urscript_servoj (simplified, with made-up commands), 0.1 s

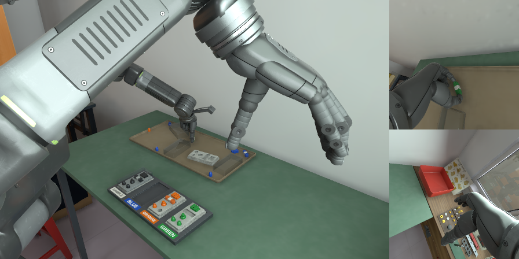R joints 119 32 -79 75 -101 92 -138, 580 -179 472, 0 0 -100, 100 0 0, 96, tips 15 -12 123, 21 106 124, 4 106 125, -13 107 122, -28 104 102. L joints 71 87 -98 90 48 -70 116, 327 668 22, 0 2 -100, 9 -100 -2, 24, tips 15 -19 124, 15 -73 125, 6 -43 73, -10 -40 65, -21 -39 59. Torso joints 254. Base. Camera 529 -522 661, -14 88 -45, 99 14 -3
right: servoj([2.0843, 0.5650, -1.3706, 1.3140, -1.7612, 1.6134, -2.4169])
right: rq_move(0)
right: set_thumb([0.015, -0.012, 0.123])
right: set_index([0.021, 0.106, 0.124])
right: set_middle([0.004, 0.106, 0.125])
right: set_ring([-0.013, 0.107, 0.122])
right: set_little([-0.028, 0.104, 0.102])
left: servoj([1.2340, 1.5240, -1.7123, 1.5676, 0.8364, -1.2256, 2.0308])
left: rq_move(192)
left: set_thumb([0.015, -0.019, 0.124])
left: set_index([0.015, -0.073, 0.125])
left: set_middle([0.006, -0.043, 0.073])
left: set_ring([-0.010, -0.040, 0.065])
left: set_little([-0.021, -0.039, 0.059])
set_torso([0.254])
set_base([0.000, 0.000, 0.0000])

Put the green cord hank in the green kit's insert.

left: rq_move(234)
left: set_thumb([0.016, -0.030, 0.122])
left: set_index([0.016, -0.062, 0.123])
left: set_middle([0.007, -0.043, 0.071])
left: set_ring([-0.010, -0.040, 0.062])
left: set_little([-0.020, -0.039, 0.056])
set_base([0.000, 0.000, -0.0001])
